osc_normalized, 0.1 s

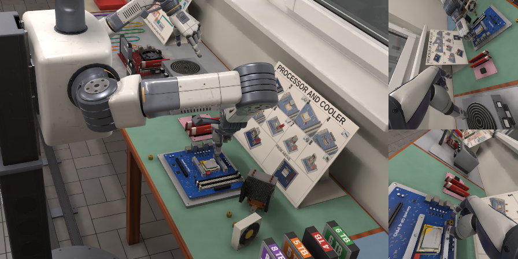R 486 -26 50, 1 0 -100, 29 96 0, 12, tips 15 28 125, 16 66 125, 6 43 74, -10 40 66, -21 39 60. L 519 321 241, 32 12 -94, -34 94 0, 65, tips 15 7 124, 15 -101 125, 6 -44 74, -10 -40 66, -21 -39 60. Camera -166 -1168 1008, 37 74 -56, 92 -39 8

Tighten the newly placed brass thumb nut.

[-0.001, -0.003, 0.001, -0.001, 0.005, 0.053, 0.75, 0.000, 0.000, 0.000, 0.000, 0.000, 0.000, 0.000, 0.000, 0.000, 0.000, 0.000, 0.000, 0.000, 0.000, 0.000, 0.000, 0.000, 0.000, 0.000, 0.000, 0.000, -0.34, 0.000, 0.000, 0.000, 0.000, 0.000, 0.000, 0.000, 0.000, 0.000, 0.000, 0.000, 0.000, 0.000, 0.000, 0.000]
